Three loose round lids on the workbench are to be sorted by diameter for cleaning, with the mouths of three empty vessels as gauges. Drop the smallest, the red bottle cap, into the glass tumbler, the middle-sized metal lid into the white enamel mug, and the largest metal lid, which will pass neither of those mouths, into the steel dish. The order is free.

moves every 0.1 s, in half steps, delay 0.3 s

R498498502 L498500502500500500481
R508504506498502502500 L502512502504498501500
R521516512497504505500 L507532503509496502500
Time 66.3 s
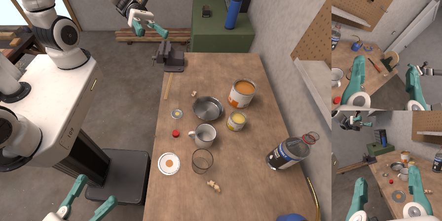C555 R463594265550507586586487451072e389531240 L490569359550507414423459451072e415507383

R544532521494508508500 L513562505515492505500
R562544529490514512500 L523590509522490507500
R575554534489518517500 L527608510529486510500
R580558537487518517500 L527614512531486511500
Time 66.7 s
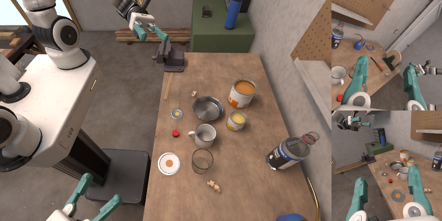C555 R467597267552510585585489449072e391532238 L491576360553512416425461447053e418508388

R578562538487518517500 L525616511533484511500
R576566538486520520500 L525618511533484511500
R570570539486520520500 L525618509531486509500e564552555
R565574543486520520500 L523618509529486510500e570560548
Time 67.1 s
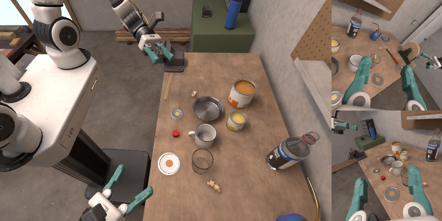C555 R483609274559522577580494440072e402538234 L497598361559532425432468433053e428514402

R557576544486522520500e537574473 L521614512527488510500e574562526
R547576545486520520500e519602465 L519610510525490509500e588548472
R537578545486520520500e500638465 L518608508522490507500e601542414
R531584546486520520500e492668475 L520610508524488505500e604548378
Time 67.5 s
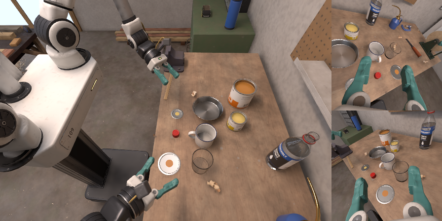C555 R498624283565537566572499430072e412549229 L503622363562549438440478423053e443526412

R525588548486520520500e495676495 L524612507524488505500e591562375
R519588549486520518500e502664518 L525612509524488505500e575576389
R512590553486520518500 L523610511522488505500e558582405
R502590553486520518500 L521604512522490505500e543586417
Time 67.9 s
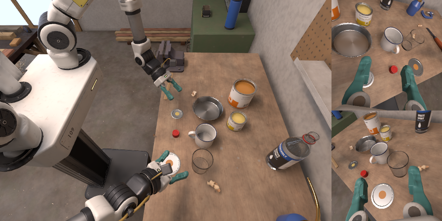C555 R505642292567551554562502422072e413580225 L507646364563560450446487417053e463537393

R495592552487520517500 L519590510519490504500e528578424
R491586549487518515500 L514564507515492503500e514560435
R489572541489514513500 L507538505509494502500e505540452
R491550531492510510500 L504514501
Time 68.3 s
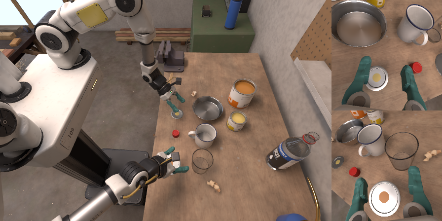C555 R506660303566564540551501414072e414606233 L511668366563569463452497412053e472554376

R494530520497508507500
R496514509498504502500
hold
hold
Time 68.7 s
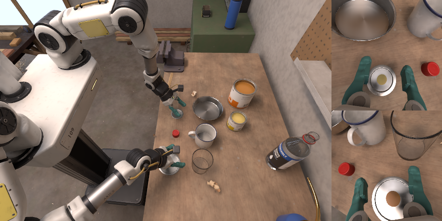C555 R505672309564570532544500410072e416617241 L512673366562571467454500411053e473559370

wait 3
R498496500
R496496501 L496496501
hold
hold
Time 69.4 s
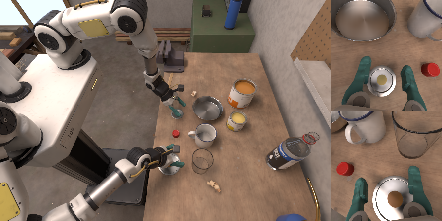C555 R505673309564571531544500410072e416617241 L513673366563571467454500411053e473559370

hold
R499502504500494500500 L507514496e502516489
R502508508500488500500 L516528490e502534473
R503514512500482500500 L516532490e500540463
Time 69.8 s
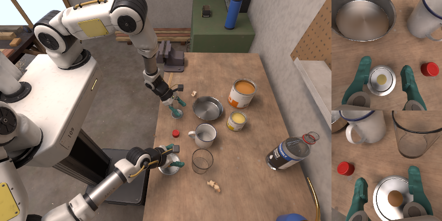C555 R505672309564571531544500410072e416617241 L512672366563571467454500411053e473558370

R503518514500476500500 L509528494e498536464
R501518512500476500500 L502526498e497532470
R500516510500478500500 L496522499e497528476
R500516508500486500500 L482514502e494520473
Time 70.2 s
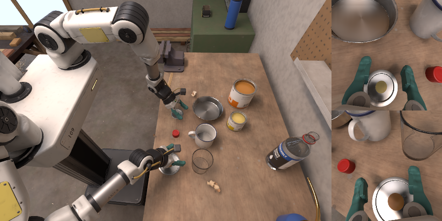C555 R506675311559571538554500416072e421614240 L515678364562571467454500411053e473566364

R499518504 L468504505e490514465
R497518503500498500500 L452500507e487512462
R494518501 L441500509e487514460
R482510502 L436500508e483516463
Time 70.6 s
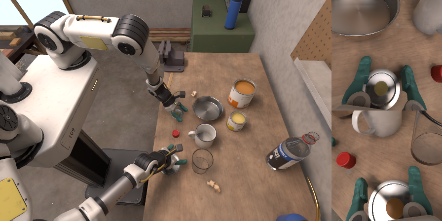C555 R506679313555571544563500422072e426610240 L513681364563570467454500411053e472570358

R467502501 L437500510e483518459
R452500498 L438502508e481524459
R440500497 L438500508e479526462
R436500498 L450500507e483522471
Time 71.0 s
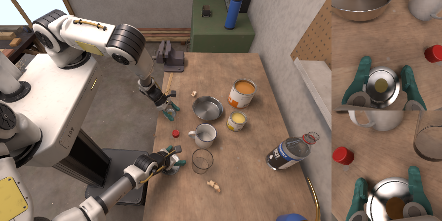C555 R503682313555570545563500422072e424612240 L502681366563570467454500411053e469573350

R440500499 L464498506e487514478
R453500500 L482488504494498501500
R467496501 L492476502486496503483
R482482502 L492466502477494505500
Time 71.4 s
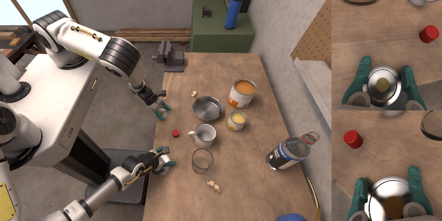C555 R491682312555570545563500422072e413614238 L492681367563571468454500411053e465577344

R495466507500498500482 L487466505469492507500
R512452524500494500500 L483476506463490508500
R525448546498492502500 L483486508463490508500
R538460567498490502500e569500523 L481492508461490509500
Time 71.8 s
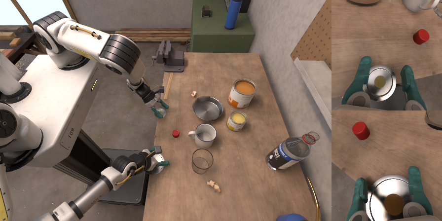C555 R487679313555571545563500422072e410613236 L490676367562568460458486410047e467574347

R545480580498488500500 L480494511463492508500
R543492583500488500500e588500546 L477494509463492508500
R540494575500488500500 L477494509463490508500
R529494557500492500500 L477494509461490509500
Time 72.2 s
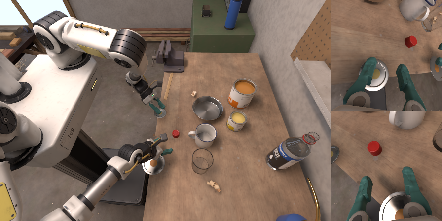C555 R495671324551572548568500427054e423612240 L486674369561560448466460415036e471577356

R519496537500494500500 L477496509463490508500
R508496519 L477494509463490508500
L477494509463490508500e507522558
L477496509463490508500e507518574
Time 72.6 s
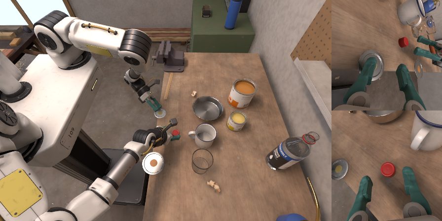C555 R501671337547572551573501432054e436610247 L482673371562548438475437426036e473583365

L480496511463490508500e502520580
R498500500 L482498510463490508500e496522575
L483500508463490508500e492522574
L481504506463490508500e486526575
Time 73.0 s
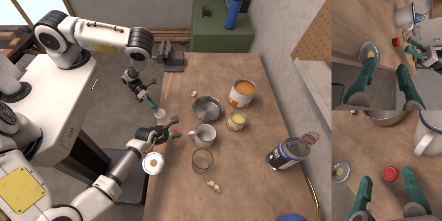C555 R502670337547572551573501432054e437610247 L478672372564535432485419443036e474587378

L483506506463492508500e481528572
L481516508463492508500e474538567
L481526508463490508500e466550565
L485534505465490508500e460554558
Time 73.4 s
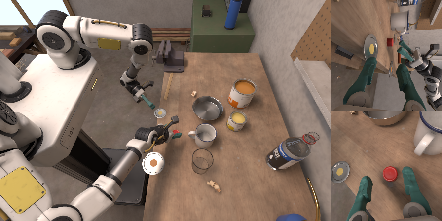C555 R502671337547572551573501432054e437610248 L475673374567521429493406466036e472592393

L488538503469492507500e456552551
L492532500477494507500e463542535
L494520499485496505500e474526522
L496508501e487512513
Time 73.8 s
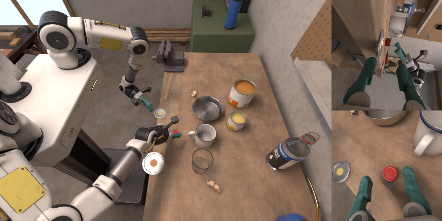C555 R502671337547572551573501432054e437610247 L472680375571507430500400491036e464603406

L498502500
L498498498500500500500
L498498498
hold
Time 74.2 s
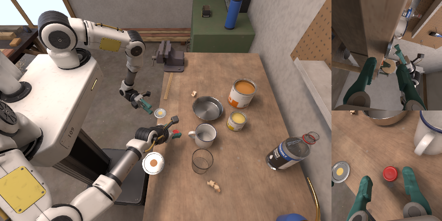C555 R502671337547572551573501432054e437610248 L472683375573503431502400498036e460606409

hold
R505512505 L513500493e499494506
R512526510 L526500486e499490513
R513534511 L533498484e502490508
R510532508500502498500 L528498488e504492501
R505530505 L516498490
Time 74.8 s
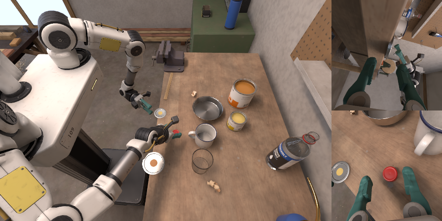C555 R503672338547572551573501432054e438611249 L474683374573503431502400498036e460606410

R501524504
R498514502
R498504500 L498498500
hold
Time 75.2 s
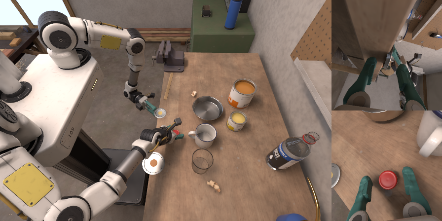C555 R505679340548572551573500431054e439615253 L479683372573503431502400498036e461605410

R498498498500500500476 L498498500500500500464
hold
hold
hold
hold
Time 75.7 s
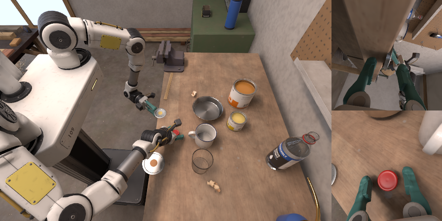C555 R505681340548572551573500431054e439615253 L478683372573503431503400498036e461605410

hold
R500498498500500500494
hold
R498496498
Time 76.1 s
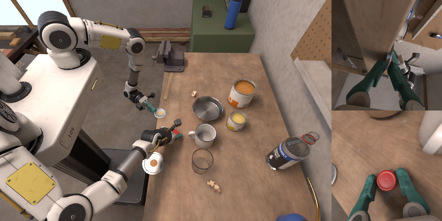C555 R505681340548572551573500431033e439615253 L478683372573503431502400498002e461605410

R498480500
R498458500500504500500e498492490
R500430498500506500500e500482484
R501410496500508500500e513458477
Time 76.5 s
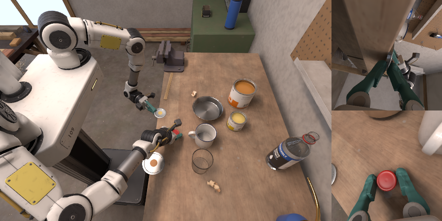C555 R505679340548572551573500431033e439614253 L478683372573503431502400498002e461605410

R506400488500508500500e528430471
R515400476502512500500e526422470
R532420450502518498500e507440468
R545444426502524498500e487466468
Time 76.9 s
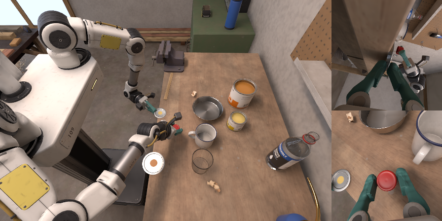C555 R506663339550572548569500428033e441606248 L478683372573503431502400498002e461605410

R554472412502526498500e480484474
R558488405502528498500e479488478
R560496404502526498500e481492482
R557498405500526498500e487492487
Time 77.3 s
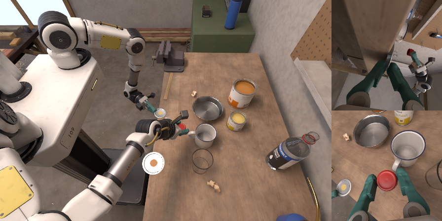C555 R514651326558571541558500418033e440598242 L478683372573503431502400498002e461605410

R547506420500522498500e488504492
R536514434500518498500
R522524460
R510526481500504498500
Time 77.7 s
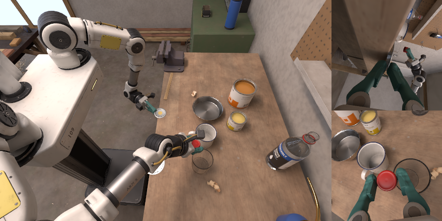C555 R525651307564570531543500410033e437596239 L478682372573503431502400498002e461604410

R501518496500502500500
R498506500
hold
hold
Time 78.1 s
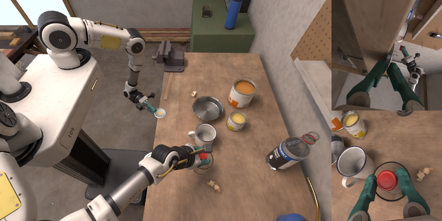C555 R529656302566570528538500408033e436598239 L478683372573503431503400498002e461605410

R498498500500500500517
hold
hold
hold
R496496499 L500496498
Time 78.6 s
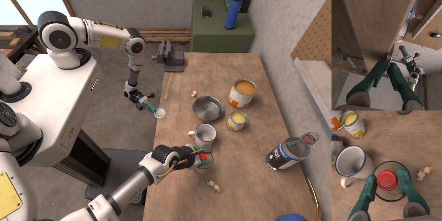C555 R529656302566570528538500408041e436598240 L478683372573503431503400498002e461605410

R487482495506502499500 L500480498
R475470489515504501486 L502462498
R460474488525508503500e451508474 L512438489505498505500
R447490492531510503500e437524475 L524422480509496512500
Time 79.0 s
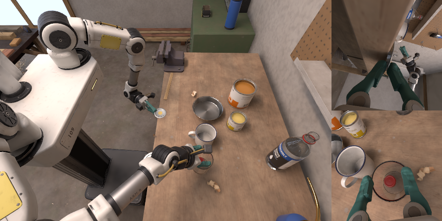C555 R528655302566569528538501407050e435598239 L479681372573503431503400498002e461603410

R436506496536510504500e426538482 L533412472512496516500
R432516499538510504500 L536410469512496516500
R431522501538512504500 L542410466514496515500
R429524502538512504500 L548416460514496517500
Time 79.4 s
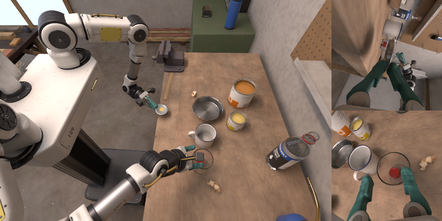C555 R518653300567564537532521407036e423602234 L483667369574513434510401492002e468585409

R429522502538512506500 L555430453515494519500
R431522501538510506500 L562444447517494521500
R431522501538510506500 L569460443517494523500
R430524499538512504500 L577472440520492524500
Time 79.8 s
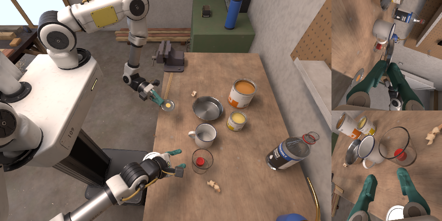C555 R504657300569554547523546414036e406609233 L493651360573529438523404483002e470559402

R430524499538512504500 L578482437520492524500
R431522501538510504500 L578488437519492522500
R430522499538510506500 L578494437520492524500
R430524499538512506500 L576500438520492524500
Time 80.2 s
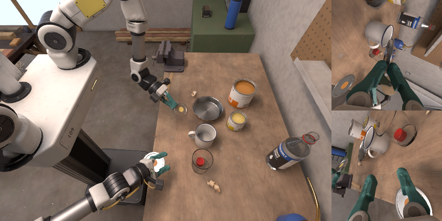C555 R491662300572543554515567428036e392610233 L508645348569548447539412472002e467543389

R430524499538512506500 L567512444517494523500
R433524501538510504500 L555522455512494518500
R436528500538510504500 L540528470508496510500
R447534500538510504500 L524526486505498505500
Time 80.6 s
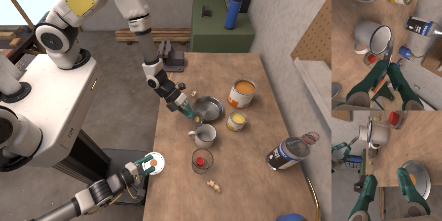C555 R477666300576530558507585448036e385606233 L524645335562565457554424464002e466540377

R459538501538510504500 L512516497
R474538504538512504500 L502506502502500502500
R484540504536512504500
R490540502531510503500
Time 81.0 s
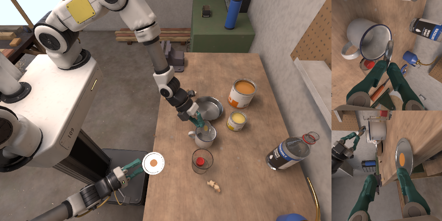C555 R466673299580516558501596472036e385607233 L530650330559570461559429462002e468545372

R492532502523506503500
R494522501515504503500
R496510501509502502500
hold
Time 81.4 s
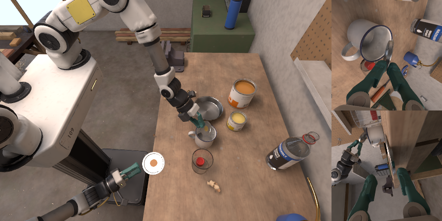C555 R463681300584505555498600494036e389615237 L530650330559571461559430461002e468545372

hold
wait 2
R510498506 L498510500
R521498510 L498522500
R529498512 L498528500e513528503
